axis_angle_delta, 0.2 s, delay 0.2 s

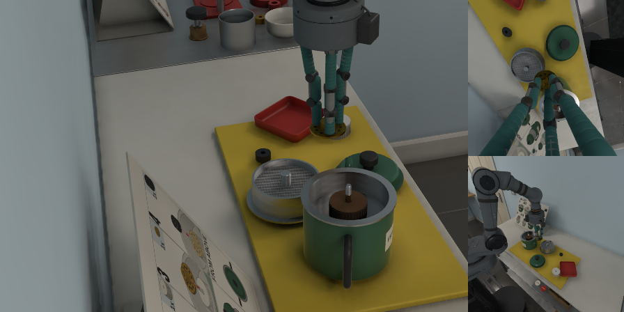R 465 -95 181, 0 1 -100, -84 -55 0, 22. Base. Camera 513 933 815, 8 -82 -56, -100 -6 -6

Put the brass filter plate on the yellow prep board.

position: 1.7 -8.4 -5.6; rotation: -0.74 -0.67 0.02 0.6; gripper: 1.2
base: 0.0 0.0 0.0
